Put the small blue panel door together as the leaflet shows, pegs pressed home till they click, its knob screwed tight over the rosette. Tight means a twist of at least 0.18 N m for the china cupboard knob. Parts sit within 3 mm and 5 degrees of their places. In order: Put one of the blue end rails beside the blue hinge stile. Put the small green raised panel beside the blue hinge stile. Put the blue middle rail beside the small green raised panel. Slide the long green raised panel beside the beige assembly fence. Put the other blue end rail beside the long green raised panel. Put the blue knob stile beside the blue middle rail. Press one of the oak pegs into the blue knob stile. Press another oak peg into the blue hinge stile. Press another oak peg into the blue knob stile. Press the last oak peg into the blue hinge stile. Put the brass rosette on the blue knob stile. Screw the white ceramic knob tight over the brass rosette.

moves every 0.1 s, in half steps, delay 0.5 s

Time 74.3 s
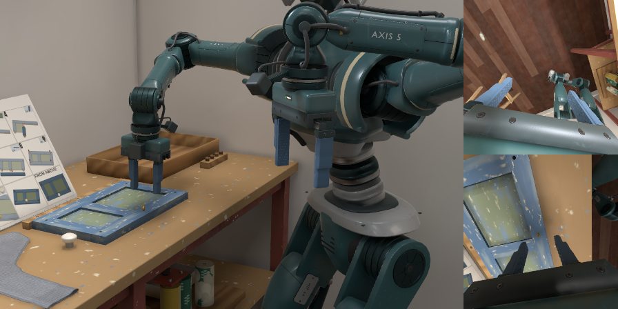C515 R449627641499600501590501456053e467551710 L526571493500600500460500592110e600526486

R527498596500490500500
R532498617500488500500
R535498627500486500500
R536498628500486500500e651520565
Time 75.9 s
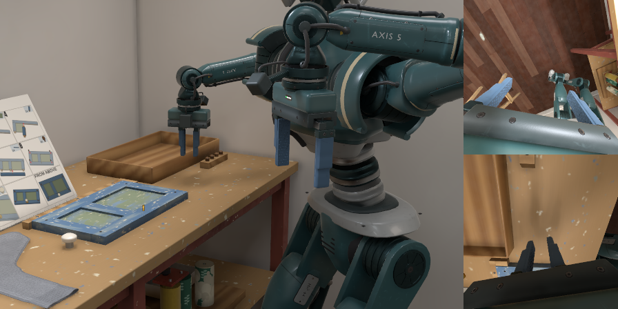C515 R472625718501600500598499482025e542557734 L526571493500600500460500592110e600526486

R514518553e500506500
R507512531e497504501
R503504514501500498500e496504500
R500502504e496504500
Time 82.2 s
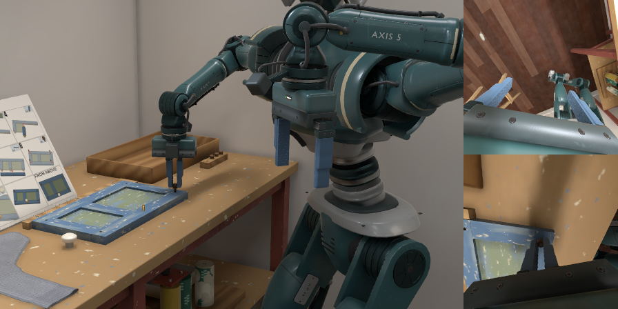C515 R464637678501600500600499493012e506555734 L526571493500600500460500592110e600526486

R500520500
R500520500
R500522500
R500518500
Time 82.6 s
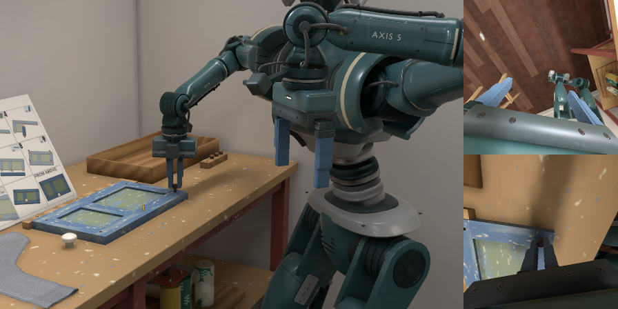C515 R464637678500600500600500493012e506555734 L526571493500600500460500592110e600526486

R500516500
hold
R500508500
R499500502
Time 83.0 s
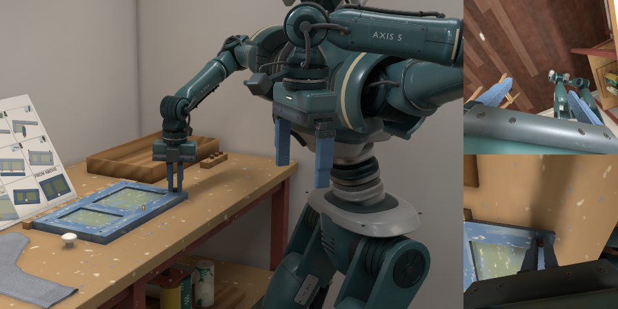C515 R464640678500600500600500493012e504555733 L526571493499600500460500592110e600526486

R500498500
R500498500
hold
hold
R500498500500500500514
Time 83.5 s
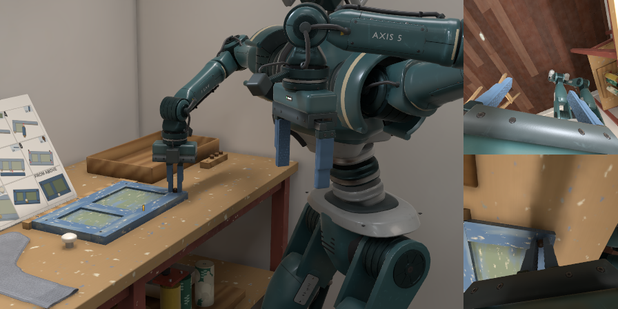C515 R464640678500600500600500493012e504555733 L526571493500600500460500592110e600526486

hold
hold
hold
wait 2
R500472500e515508501
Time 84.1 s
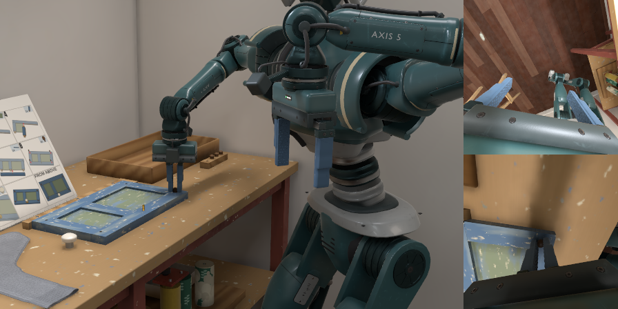C515 R464640678500600500600500493012e504555733 L526571493500600500460500592110e600526486

R500444506
R510434536
R519440572
R526462598e616512506
R529486614e614504499
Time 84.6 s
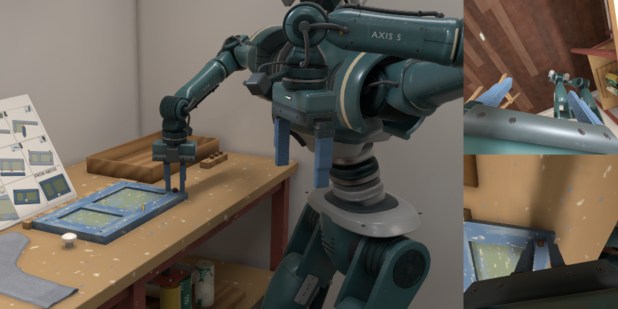C515 R464639678500600500600500493026e505555733 L526571493500600500460500592110e600526486

R530498621e602500490
R530500623503500499500e589498487
R530500621e572496485
R530500621e557494486
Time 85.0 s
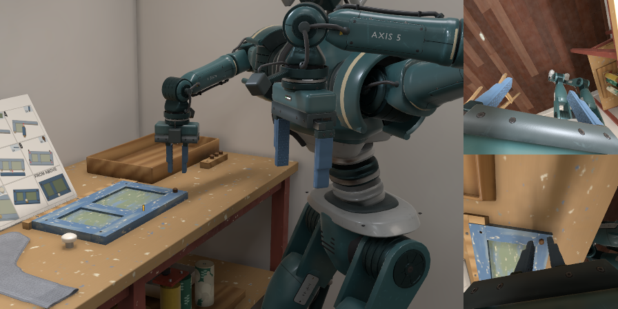C515 R465627686500600500600500493026e519557736 L526571493500600500460500592110e600526486

R530500621e544496487
R530502621e530498490
R529504618e517498494
R528508616e505502498
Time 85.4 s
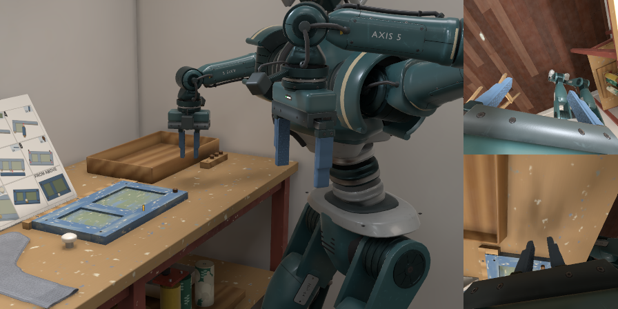C515 R472625711500600499600500493026e542557734 L526571493500600500460500592110e600526486

R525514597e500502500
R518520576e493508502
R511516549
R506510528
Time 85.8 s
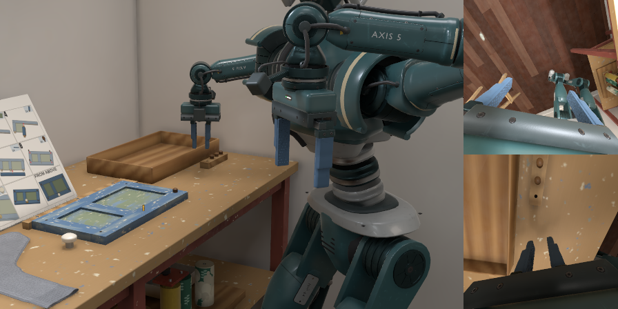C515 R479625737501600499600499493026e552557731 L526571493500600500460500592110e600526486

R504506512
R500502504
hold
hold
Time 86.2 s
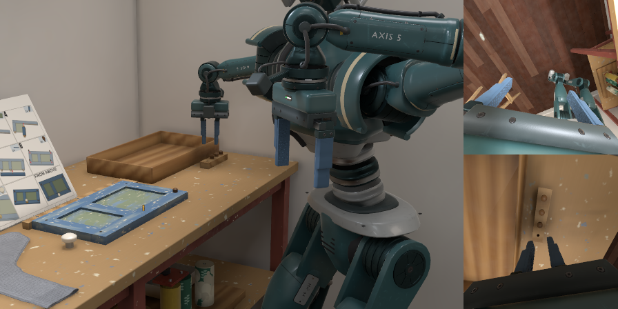C515 R484628758501600499600499493026e552558731 L526571493500600500460500592110e600526486

R498512499
R498526499
R500536500
R500538500
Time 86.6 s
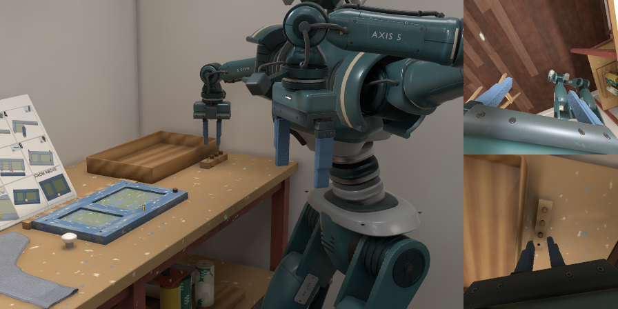C515 R485629762501600500600499493026e551558731 L526571493500600500460500592110e600526486

R498530499
R500522500e498516499
R502514501e500510500
R500508500e500504500
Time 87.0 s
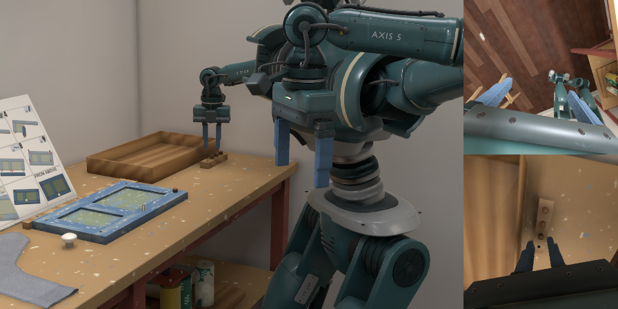C515 R485633762501600500600499493026e551559732 L526571493500600500460500592110e600526486

hold
hold
R500500500
hold
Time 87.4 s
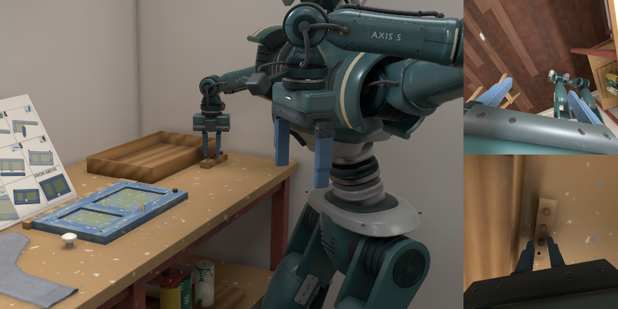C515 R485639762501600500600499493026e549561732 L526571493500600500460500592110e600526486

R500500500500498500474
hold
R500500500500500500500
hold
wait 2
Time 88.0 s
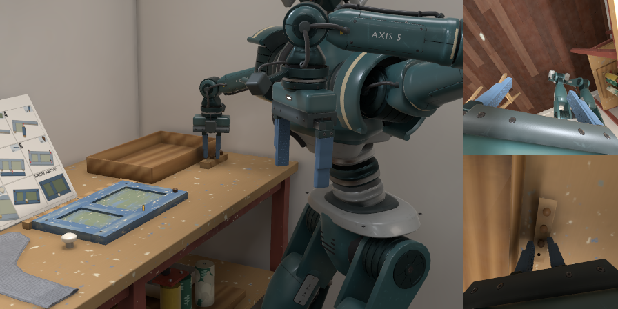C515 R485640762501600500600499493026e549562732 L526571493500600500460500592110e600527486

R500470500
R497442497
R477430472e502480501
R453438443e490486505
R434462421e470490510
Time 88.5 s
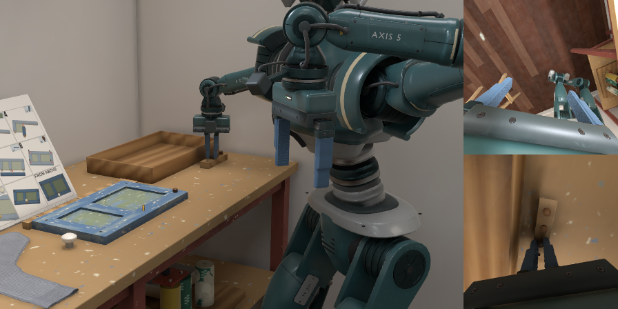C515 R485640762501600500600499493012e549562732 L526571493500600500460500592110e600527486

R424488408e452498514
R419500404e439500515
R420502403e428502513
R422500403e421500510
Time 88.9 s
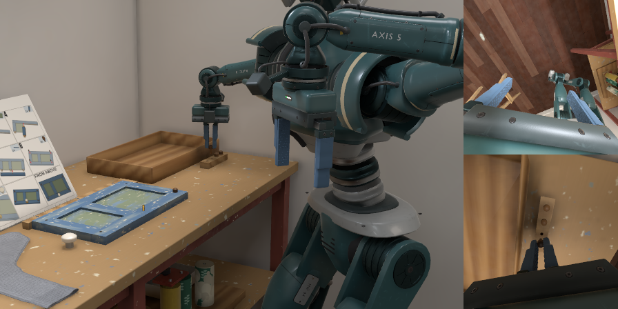C515 R483630760500600500600500493012e550558732 L526571493500600500460500592110e600526486

R420500403e410498506
R422500403e406498500
R421500405e400494493
R421506405e394488485
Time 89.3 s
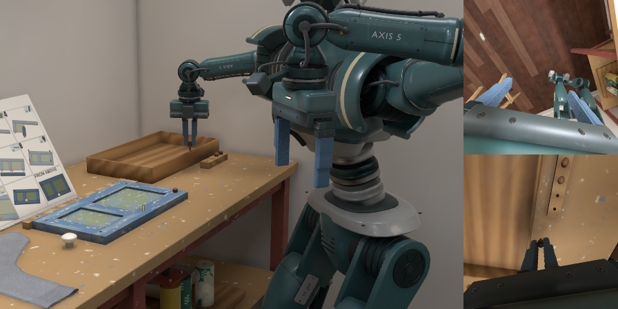C515 R467625741501600501600499493012e540557735 L526571493500600500460500592110e600526486

R423514406e396492475
R435522424
R451528445
R471526463
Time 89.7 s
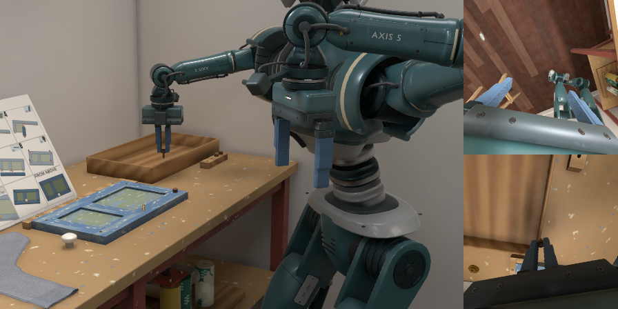C515 R450625720501600501600499493012e521557736 L526571493500600500460500592110e600527486

R483516478
R493508491
hold
hold
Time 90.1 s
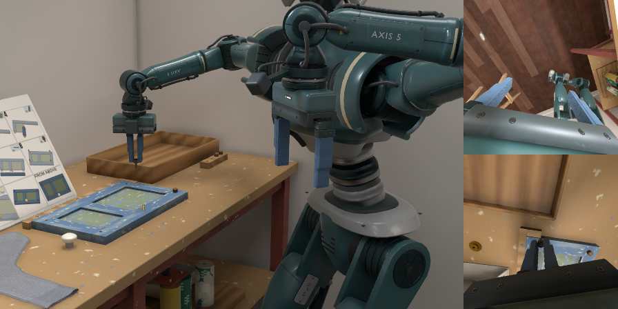C515 R433628701501600501600499493012e498555732 L525571493500600500460500592110e600526486

hold
R499508502
R497518501
R497522501
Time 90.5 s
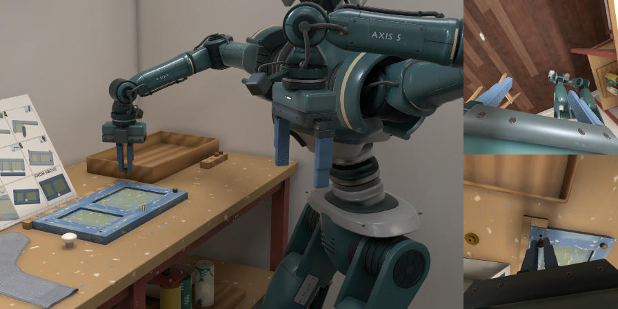C515 R429632696501600500600499493012e491554729 L526571493500600500460500592110e600526486

R500520500499502502500
R500514500
R500508500
R498504499
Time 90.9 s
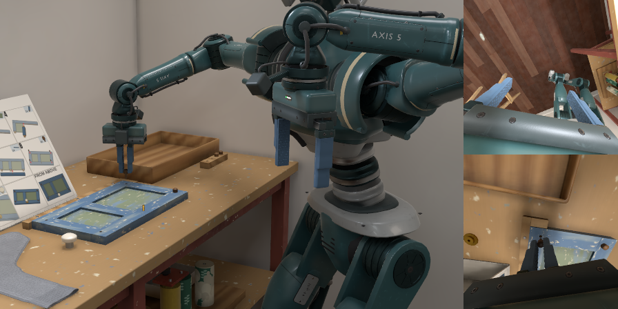C515 R429633696501600500600499493012e491554729 L526571493500600500460500592110e600526486

hold
hold
R498510499
R497516501
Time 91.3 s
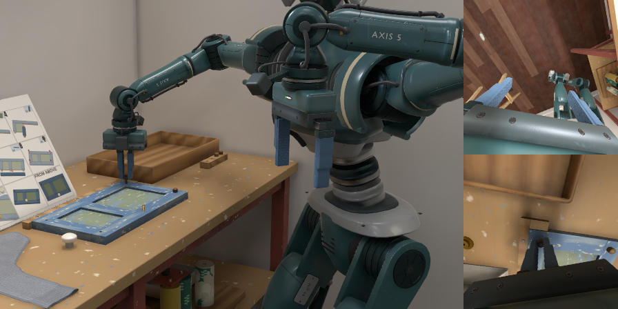C515 R429637696500600500600500492012e490554728 L526571493500600500460500592110e600526486

R497520501
R497520501
R499522502
R499522502
hold
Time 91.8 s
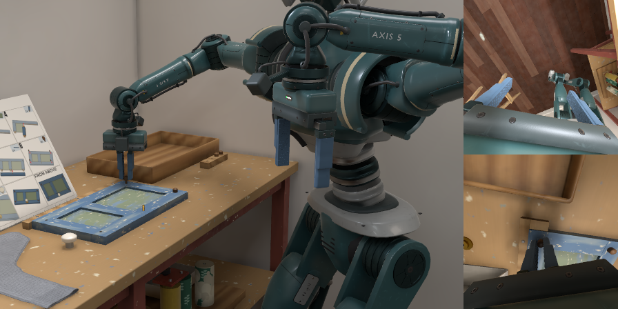C515 R429637696500600500600500492012e490554728 L526571493499600500460500592110e600526486

R499514502
R499506502
R499500502
R499498502
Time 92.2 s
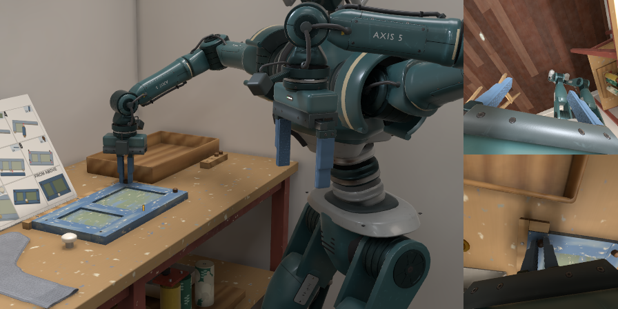C515 R429640696500600500600500493012e489554727 L526571493499600500460500592110e600526486

hold
hold
R497498501500500500514
hold
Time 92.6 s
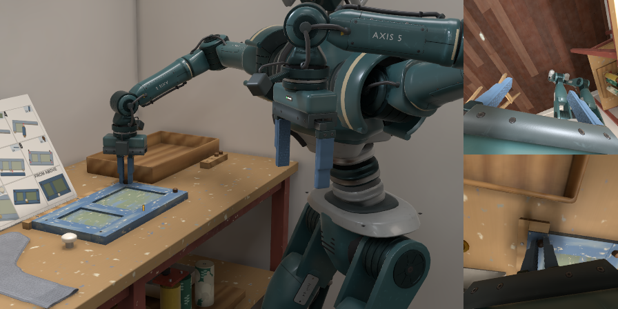C515 R429640696500600500600500493012e489554727 L526571493500600500460500592110e600527486

hold
hold
hold
hold
hold
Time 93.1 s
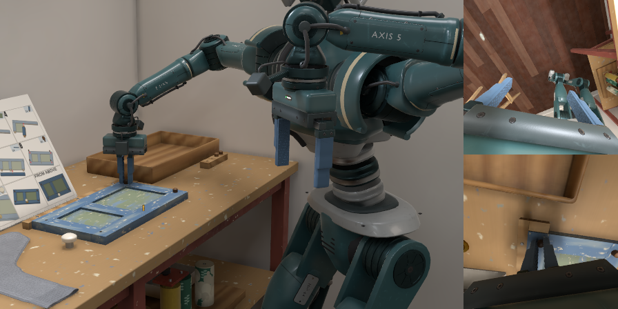C515 R429640696500600500600500493016e489554727 L526571493500600500460500592110e600526486

hold
R502470501
R507440505
R528430532
R552440565
R572466590e604514531
R581488600e608516525
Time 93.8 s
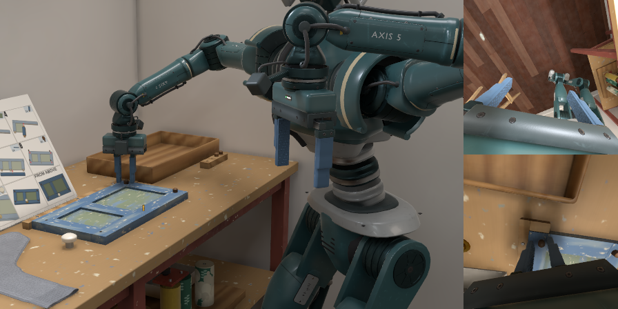C515 R428640696500600500600500493026e489554727 L526571493500600500460500592110e600526486

R584500603e612516515
R584500605e607508507
R584502603e597506499
R584502603e588502493
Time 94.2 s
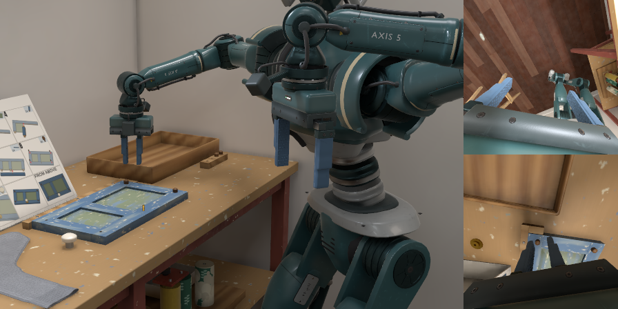C515 R434626703500600500600500493026e501554732 L526571493500600500460500592110e600526486

R582500604503500499500e579498490
R584500605e567500487
R583502603e559500486
R580508599e548500486
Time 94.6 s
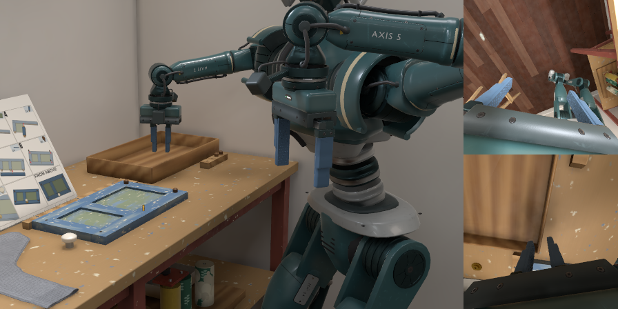C515 R452625725500600499600500493026e526557736 L526571493500600500460500592110e600526486

R568516584e531500491
R552520565e515506495
R535516543
R520510525
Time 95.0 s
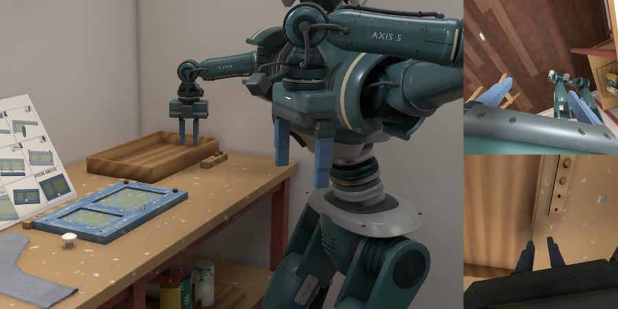C515 R471625747500600500600500493026e543558734 L526571493500600500460500592110e600527486

R508506512
R503502503
hold
hold
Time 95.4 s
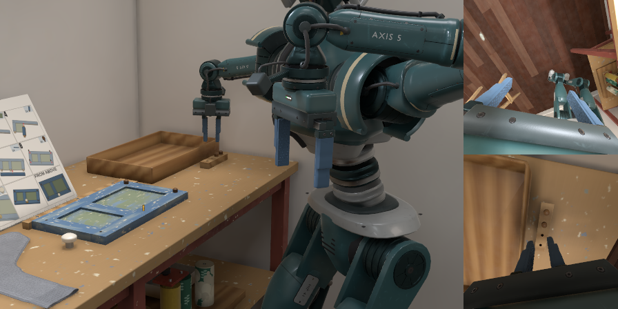C515 R486628765500600500600500493026e551558732 L526571493500600500460500592110e600527486

R498514499500498500500
R498528499
R498536499
R498538499
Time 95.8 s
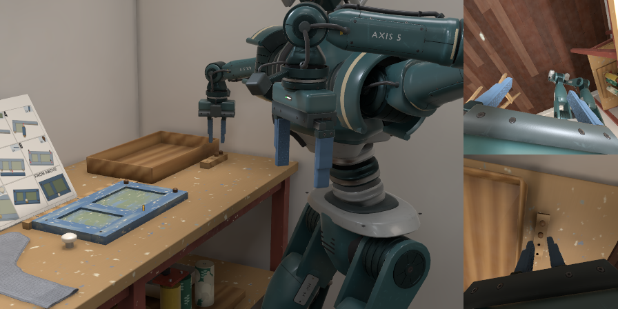C515 R489629769500600500600500493026e551559731 L526571493500600500460500592110e600526486

R498530499e494518500
R500522500
R502514501
R500508500
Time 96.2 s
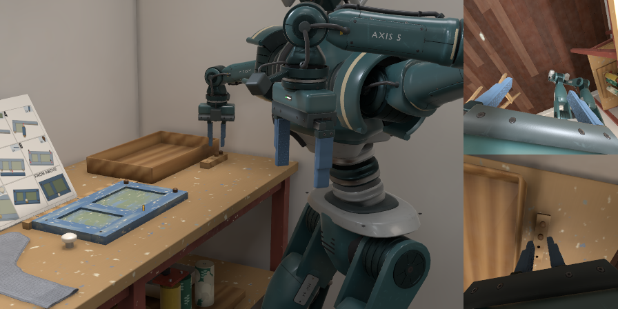C515 R489633769501600500600499494026e551559731 L526571493500600500460500592110e600527486

R500504500498500499500
hold
hold
hold
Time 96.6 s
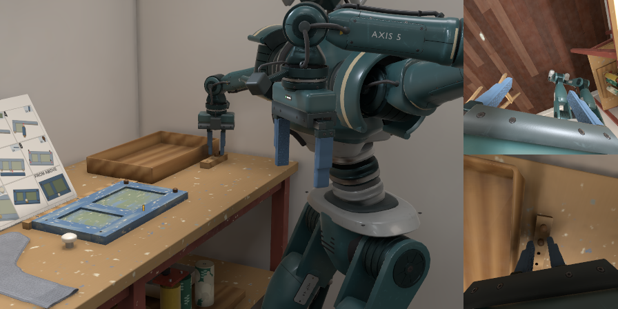C515 R489639769501600500600500494026e550562731 L526571493500600500460500592110e600526486

hold
R500500500500500500474
hold
hold
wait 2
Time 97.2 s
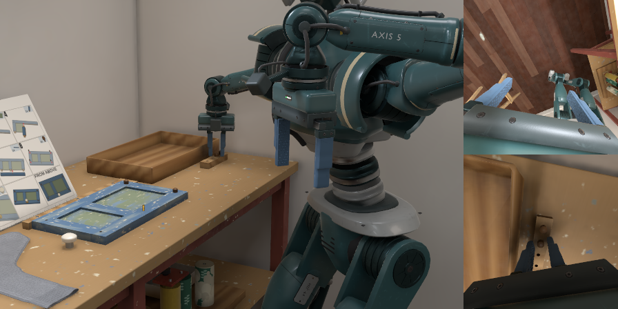C515 R489640769501600499600499494026e549563732 L526571493500600500460500592110e600526486

hold
hold
hold
R500470500
